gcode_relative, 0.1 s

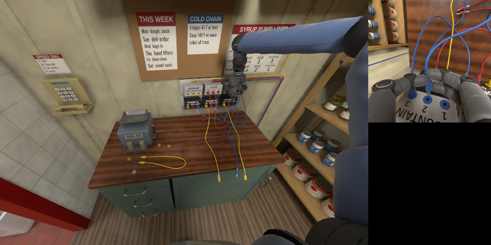R 917 -509 1151, 15 -25 -96, 0 97 -25, 1, tips 0 -15 159, 15 3 159, -15 13 161. Base. Camera 142 -19 1602, 75 -10 -66, -13 -99 0

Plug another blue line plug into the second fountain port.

G91 G1 X0.0 Y0.0 Z0.0 A0.0 B0.0 C0.0 S0.0
M100 (thumb) 0.0 -1.5 1.5
M100 (index) 0.0 1.5 1.0
M100 (middle) 0.0 1.5 1.0
